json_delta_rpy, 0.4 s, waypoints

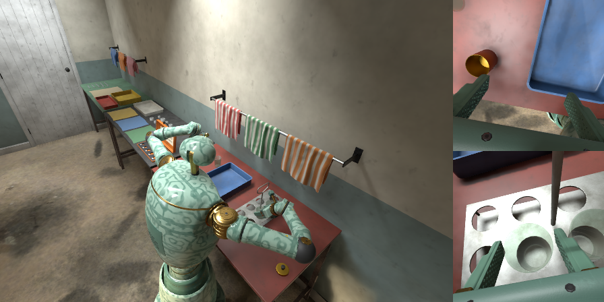R 433 -151 83, 0 71 -71, 100 0 -1, 68. L 325 353 225, 1 0 -100, 0 -100 0, 102. Base. Camera -307 -724 1084, 53 64 -55, 78 -63 2

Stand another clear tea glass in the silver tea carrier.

{"right": {"position": {"x": -4.1, "y": -35.3, "z": 43.0}, "rotation": {"roll": 0.0, "pitch": -0.1, "yaw": 0.3}, "grip": 0.59}, "left": {"position": {"x": 36.8, "y": 13.2, "z": -22.2}, "rotation": {"roll": -0.6, "pitch": -5.7, "yaw": -1.9}, "grip": 0.87}, "base": {"forward": 0.2, "left": 0.0, "turn_left": 0.0}}
